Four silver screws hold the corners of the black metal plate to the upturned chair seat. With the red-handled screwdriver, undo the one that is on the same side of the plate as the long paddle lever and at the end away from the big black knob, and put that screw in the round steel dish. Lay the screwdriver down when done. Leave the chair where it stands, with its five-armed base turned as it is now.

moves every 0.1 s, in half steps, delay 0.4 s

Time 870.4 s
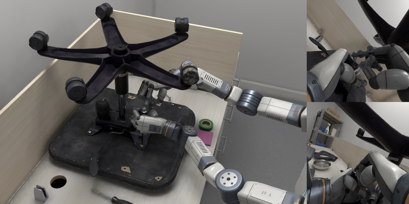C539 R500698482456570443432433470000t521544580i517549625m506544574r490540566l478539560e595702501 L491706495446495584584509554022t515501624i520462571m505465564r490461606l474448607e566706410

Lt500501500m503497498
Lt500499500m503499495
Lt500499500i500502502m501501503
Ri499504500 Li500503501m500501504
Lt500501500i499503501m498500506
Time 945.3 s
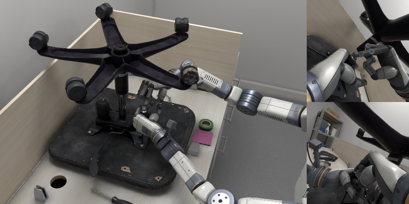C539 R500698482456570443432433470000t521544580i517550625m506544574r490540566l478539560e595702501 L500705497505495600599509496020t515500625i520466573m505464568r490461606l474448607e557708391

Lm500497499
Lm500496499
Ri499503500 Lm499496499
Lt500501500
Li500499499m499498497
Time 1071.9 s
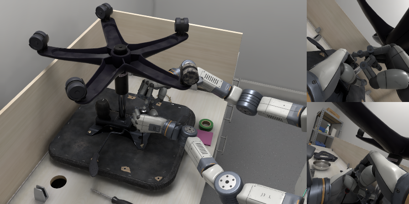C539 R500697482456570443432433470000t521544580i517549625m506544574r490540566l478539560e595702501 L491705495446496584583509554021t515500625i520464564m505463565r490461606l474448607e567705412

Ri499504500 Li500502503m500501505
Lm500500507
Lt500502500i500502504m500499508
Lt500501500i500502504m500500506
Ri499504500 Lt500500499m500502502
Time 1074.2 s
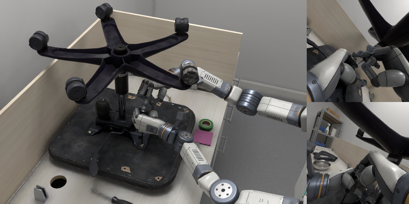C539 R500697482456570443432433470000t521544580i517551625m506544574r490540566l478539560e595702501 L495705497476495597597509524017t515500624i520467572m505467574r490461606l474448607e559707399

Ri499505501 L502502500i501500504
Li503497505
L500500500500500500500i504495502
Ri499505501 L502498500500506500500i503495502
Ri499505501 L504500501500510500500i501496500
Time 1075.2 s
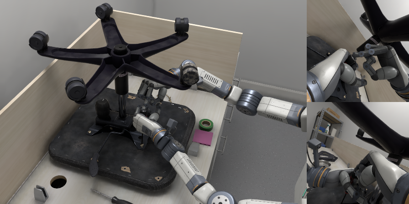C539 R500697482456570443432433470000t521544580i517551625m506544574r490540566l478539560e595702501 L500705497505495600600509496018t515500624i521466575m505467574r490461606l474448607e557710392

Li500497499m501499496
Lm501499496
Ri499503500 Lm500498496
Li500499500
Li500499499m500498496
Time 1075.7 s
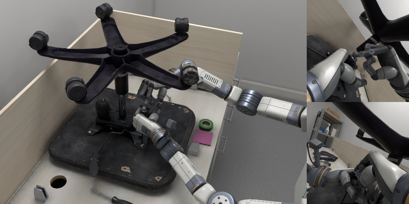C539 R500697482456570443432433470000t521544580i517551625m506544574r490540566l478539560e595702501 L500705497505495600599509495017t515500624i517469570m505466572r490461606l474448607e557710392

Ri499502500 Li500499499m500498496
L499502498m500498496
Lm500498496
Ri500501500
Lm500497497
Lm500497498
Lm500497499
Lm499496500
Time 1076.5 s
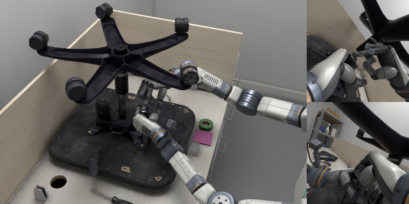C539 R500697482456570443432433470000t521544580i517551625m506544574r490540566l478539560e595702501 L500705497505495600599509495020t515500624i518465570m506464566r490461606l474448607e557710392

hold
hold
Ri499500499
L500498500501496502500
L496498501502486500500
L492500500500478500500
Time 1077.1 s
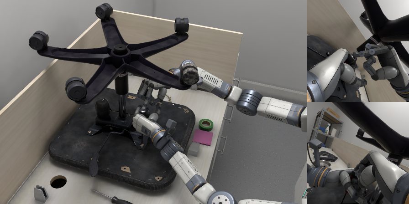C539 R500697482456570443432433470000t521544580i517551625m506544574r490540566l478539560e595702501 L500705497505495600600509496021t515500624i518465570m505462567r490461606l474448607e557710392

L490502500500476500500
L485502501500466500500
Ri499502500 L476502498500444500500
L472502495500434500500e534488578
L477502492500442500500
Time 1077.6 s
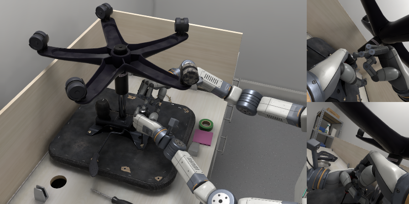C539 R500697482456570443432433470000t521544580i517550625m506544574r490540566l478539560e595702501 L498705497493495600599509507021t515500624i518465570m505461568r490461606l474448607e557708393

Ri499503500 L481502493500450500500
Ri499503500 L489502495500466500500
L497502497
hold
Ri499504501 L498502500502500500500
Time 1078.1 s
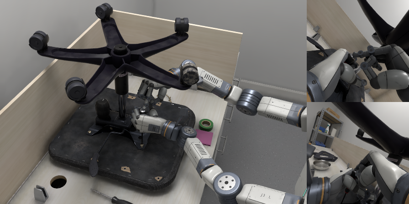C539 R500697482456570443432433470000t521544580i517549625m506544574r490540566l478539560e595701501 L491705495451495587587509549021t515500624i518465570m505461567r490461606l474448607e564706407

hold
Ri499504501
Ri499505501 Li500501502m500500499
Li500502503m500501505
Li500501503m500500506
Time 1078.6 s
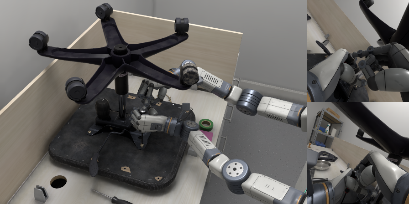C539 R500697482456570443432433470000t521544580i517549625m506544574r490540566l478539560e595702501 L489705494438495579578509562021t515500624i518465570m505461567r490461606l474448607e570704416

Li500501503m500499507
Li500501503m500499506
Lm500502502
Li499502502m500502498
Li499501500
Li499501497
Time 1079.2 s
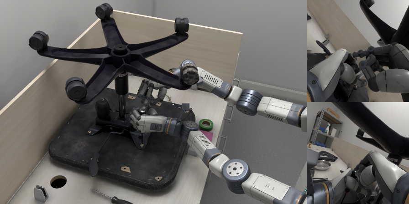C539 R500697482456570443432433470000t521544580i517550625m506544574r490540566l478539560e595702501 L489705494439495579578509562020t515500624i518467574m505461574r490461606l474448607e570704416

Li500499496
Li500499496
Li501498497
Li501498499
Li501498501
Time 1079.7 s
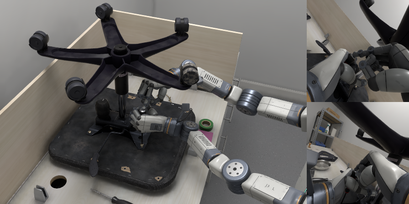C539 R500697482456570443432433470000t521544580i517550625m506544574r490540566l478539560e595702501 L489705494439495579578509561018t515500624i517469576m505463573r490461606l474448607e570704415

L503500503500510500500i501500504
Ri499504500 L511500507500528500500i501501505
L515498506500544500500i500501503
L523496508500560502500i499502502e448506409
L527498507501566502500i497502499e457496422
L522502503500552500500i497503497e476498447
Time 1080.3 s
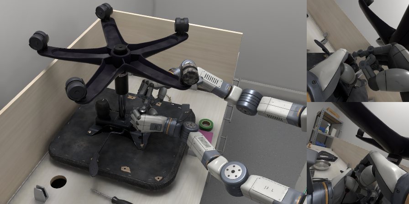C539 R500697482456570443432433470000t521544580i517551625m506544574r490540566l478539560e595702501 L490705495447495584584509554020t515500624i519467575m505463573r490461606l474448607e566706410

L516502502498534500500i497501494
L512500501500528500500i499500494
L511500498500526500500i501499496
L508504500500520500500i503498499
Li503497502e502504499
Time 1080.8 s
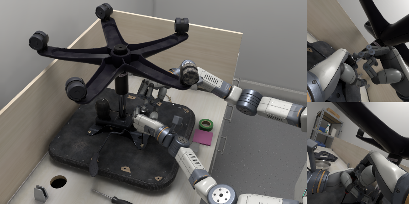C539 R500697482456570443432433470000t521544580i517550625m506544574r490540566l478539560e595702501 L498705497491495599599510510018t515500624i516469574m505463573r490461606l474448607e557707393

Li503497505
L498500500i502498507
Ri499505501 L498500500i501499506
Li499501503
L500500500500500500500i500500495m501500494
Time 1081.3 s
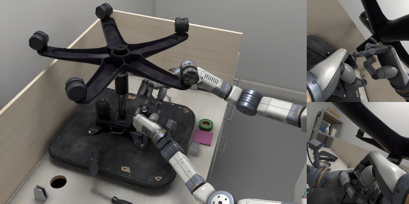C539 R500697482456570443432433470000t521544580i517550625m506544574r490540566l478539560e595702501 L500705497505494600599509495019t515500624i519466572m505463573r490461606l474448607e557709391

Li500501494
Li500500494m500499494
Li500500494m500499495
Li499500494m500499495
Li500499495m500499494
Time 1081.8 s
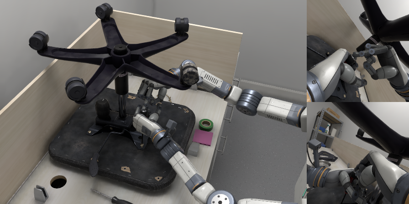C539 R500697482456570443432433470000t521544580i517551625m506544574r490540566l478539560e595702501 L500705497505494600599510495020t515500624i520465574m506463569r490461606l474448607e557709391

Ri499503500 Li500498497
Li500497499m500498496
Li501496500m500497498
hold
Ri499502500
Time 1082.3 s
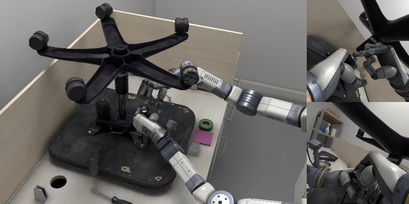C539 R500697482456570443432433470000t521544580i517551625m506544574r490540566l478539560e595702501 L500705497505494600599510495020t515500624i519465567m505464566r490461606l474448607e557709391

hold
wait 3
L496502499
hold
hold
hold
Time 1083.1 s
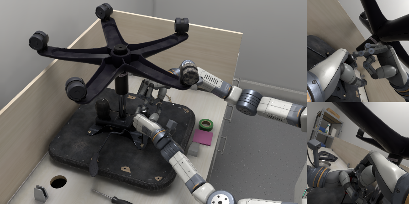C539 R500697482456570443432433470000t521544580i517550625m506544574r490540566l478539560e595702501 L501705497506494600599510495022t515500624i520462568m505463566r490461606l474448607e557709391

L494500501500490500500
L492500500500480500500e505506505
Ri500501500 L490500500500476500500e502498509
L489500502498474500500
L482502500498458500500
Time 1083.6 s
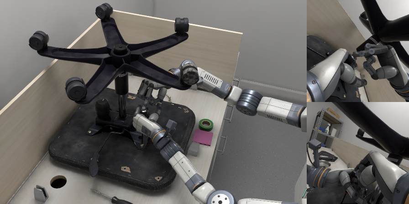C539 R500697482456570443432433470000t521544580i517551625m506544574r490540566l478539560e595702501 L500705497505494600599510495022t515499624i520462568m505463566r490461606l474448607e557709391

L472502497500436500500e525482566
L472502495500436500500
L479500493500446500500i500499496m500496499
L483502492500456498500t500502500i499499495m500496500
L491502496500474500500t500502500i499499494m500495501
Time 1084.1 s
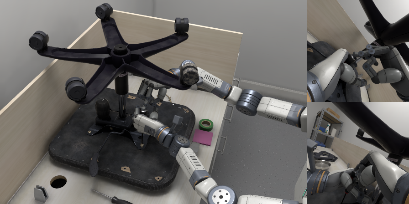C539 R500697482456570443432433470000t521544580i517551625m506544574r490540566l478539560e595702501 L496705497479495598597510521022t515499624i520461568m505463566r490461606l474448607e558708396

Lt500499500
Ri499502500 Lt500499500i500499496
Ri499502500 L499502498i501498497
hold
hold
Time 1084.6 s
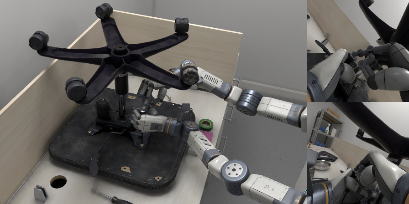C539 R500697482456570443432433470000t521544580i517550625m506544574r490540566l478539560e595702501 L489705495439495579578510562025t515501624i520460564m505461565r490461606l474448607e570704416

Li500502503m500501505
Lm500500506
Li500502503m500499507
L500500502t500503500i499502503m500499507
Lt500502500m500501505
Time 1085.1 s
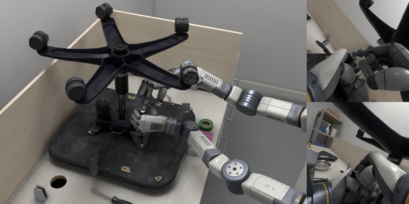C539 R500697482456570443432433470000t521544580i517550625m506544574r490540566l478539560e595702501 L489705494439495579578510562024t515500625i520460564m506460566r490461606l474448607e570704415

Lt500499500i499502502m500503502
Ri499503500 Li500502503m500504499
Ri499503500 Li500502503m500503498
Lt500502500i500502504m500502498
Lt500502500i500501502
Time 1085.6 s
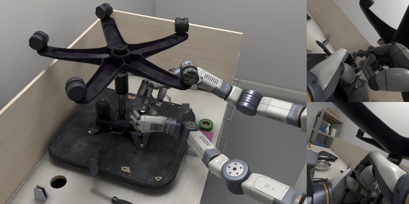C539 R500697482456570443432433470000t521544580i517550625m506544574r490540566l478539560e595702501 L489705494439495579578510562024t515502625i520464569m506461576r490461606l474448607e570704415

Lt500499500m500500499
Ri499503500 Lt500498500
hold
Lt500501500
Ri499504500 Lt500501500
Lt500500499
L502500500t500499500
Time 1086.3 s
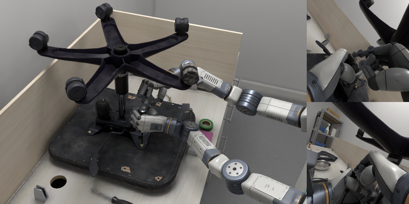C539 R500697482456570443432433470000t521544580i517550625m506544574r490540566l478539560e595702501 L489705494439495579578510561019t515499625i519467574m506464574r490461606l474448607e570704415

hold
Lt500501500
Li500499500
L501500502500510500500t500500499
L509498506500526500500
L515498508500544500500t500499500i501500500
L523498508500562500500
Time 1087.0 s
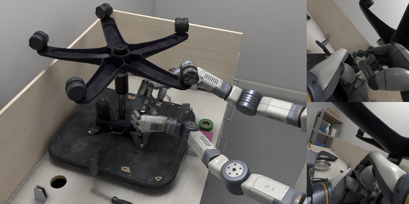C539 R500697482456570443432433470000t521544580i517550625m506544574r490540566l478539560e595702501 L489705494439495579578510561019t515500624i519466574m506464574r490461606l474448607e569704415

L527498507500568500500i501501500
L524500504500554500500i500501499
L516502502500536500500i499502499
L512502501500528500500i498501499
Ri499505501 L510500500500524500500i497501500e500508490
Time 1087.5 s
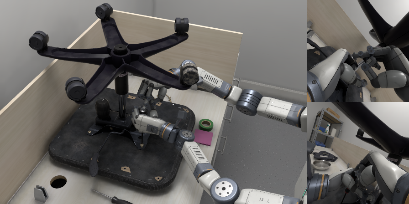C539 R500697482456570443432433470000t521544580i517550625m506544574r490540566l478539560e595702501 L495705496472495596595509529019t515499624i520466574m506464574r490461606l474448607e560707400

L508502500498520500500i498500500e501508494
L504504501i499499500e502506499
Ri499506501 Li501498500
Li503497501
L500500500500500500500i503497500m500500498
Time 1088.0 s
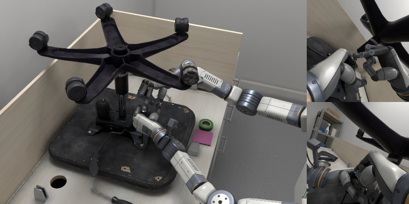C539 R500697482456570443432433470000t521544580i517549625m506544574r490540566l478539560e595702501 L500704497503495600600509498018t515499624i518467573m506464574r490461606l474448607e557709392

Li503498498m500500494
Li501499495
Lm500499495
Lm500499495
hold
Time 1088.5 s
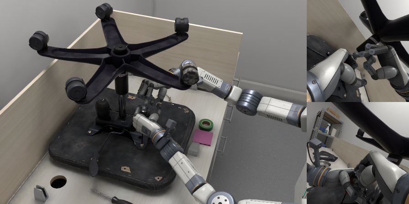C539 R500697482456570443432433470000t521544580i517550625m506544574r490540566l478539560e595702501 L500705496506495600599509494020t515499624i521463573m506464572r490461606l474448607e557709391

Lm500499495
Lm500498496
hold
Lm500497498
Ri499504500
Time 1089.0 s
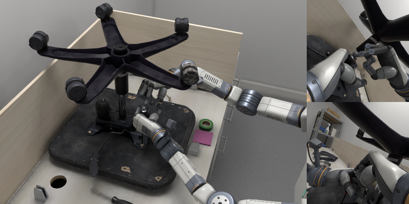C539 R500697482456570443432433470000t521544580i517551625m506544574r490540566l478539560e595702501 L500705497506495600599509494020t515499624i521463570m506465567r490461606l474448607e557709391

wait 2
Ri499503500 L494498501500490500500
L489500502502478500500e498488510
L487502501500472500500e501490513
L487502501498470500500
L480502499500454500500
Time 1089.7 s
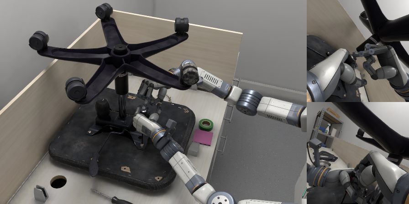C539 R500697482456570443432433470000t521544580i517551625m506544574r490540566l478539560e595702501 L500705497505495600599509495020t515499624i521463569m506464567r490461606l474448607e557710391

L472502497500436500500
L475504494498436500500
L481504493498446500500
L485504494500458500500m500497498
L493504496500476500500
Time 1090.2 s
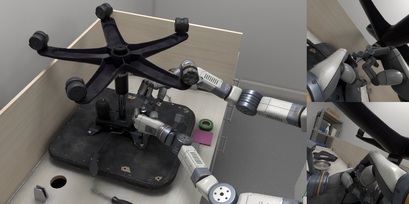C539 R500697482456570443432433470000t521544580i517551625m506544574r490540566l478539560e595702501 L494705496465494594593509535020t515499624i521463569m506464567r490461606l474448607e560707400

Ri499503500 Lm499497498
hold
Lm499498497
Li500502503m500502504
Lm500501505
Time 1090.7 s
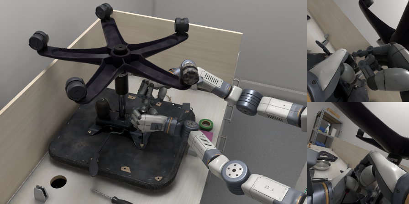C539 R500697482456570443432433470000t521544580i517550625m506544574r490540566l478539560e595702501 L489705494438496579578510562021t515499624i521463569m506463568r490461606l474448607e570704415

Li500501503m501500506
Li500501503m501500505
Li499501502m500501502
hold
Li499500500m500501499
hold
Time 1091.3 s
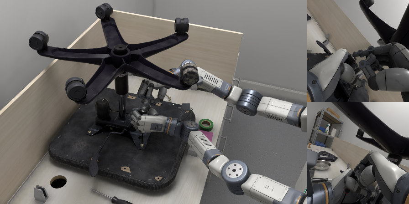C539 R500697482456570443432433470000t521544580i517550625m506544574r490540566l478539560e595702501 L489705494439495579578509562019t515499624i521465573m506464574r490461606l474448607e570704415

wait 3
L505498503502518500500
L513498507502536500500e452516428
L519498507500554500500
L527498509500568502500
L526500504500562502500
L516502500500542500500
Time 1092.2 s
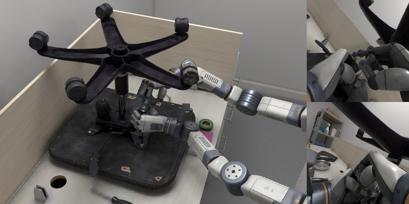C539 R500697482456570443432433470000t521544580i517550625m506544574r490540566l478539560e595702501 L490705495443495582581509557018t515499624i520466574m506465574r490461606l474448607e567706412

L513502499500530500500i499500500
L511500498500526500500
L509502498500524500500e500510492
L504504499498514500500i499501500e501506496
Li500501500
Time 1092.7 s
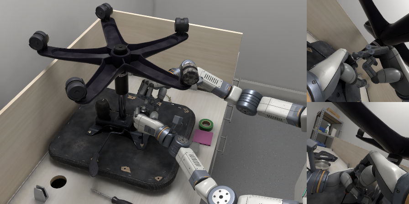C539 R500697482456570443432433470000t521544580i517550625m506544574r490540566l478539560e595702501 L498705497489494599599509512019t515499624i520466574m506465574r490461606l474448607e557708393

hold
L500500502500500500500i501500500
Li502499500
hold
Li500498497m500499495
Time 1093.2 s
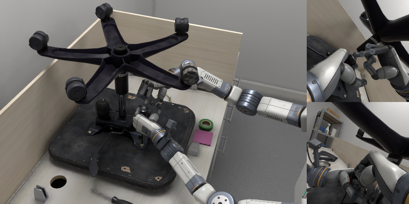C539 R500697482456570443432433470000t521544580i517550625m506544574r490540566l478539560e595702501 L500705496505495600599509496018t515499624i519466574m506465574r490461606l474448607e557710391

Li499499496
Li499499496m500499495
Li500498497m500498496
Li500498497
Li500498498m500498497
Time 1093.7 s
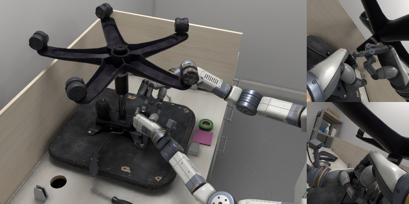C539 R500697482456570443432433470000t521544580i517550625m506544574r490540566l478539560e595702501 L500705497505495600599509495019t515499624i520465572m506465571r490461606l474448607e557710391

Li500498498m499498497
Li500498498m499498497
Li500498497m499498497
L499500498i500498497m500497497
Lt500501500i500498497m500497498
Ri500502500
Li501498498m501497499
Ri500501500 Lm501496499
L496498499502492500500t500499500i501498498
L494498501502480500500t500501500
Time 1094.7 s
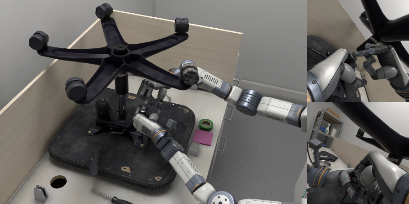C539 R500697482456570443432433470000t521544580i517552626m506544574r490540566l478539560e595702501 L500705497505495600600509496024t515500624i520460565m505461565r490461606l474448607e557709392

L491500502500474500500
Ri500500499 L487500501498470500500
L480500499500452500500
L472500497500434500500
L475502494498438500500
L479502493498448500500
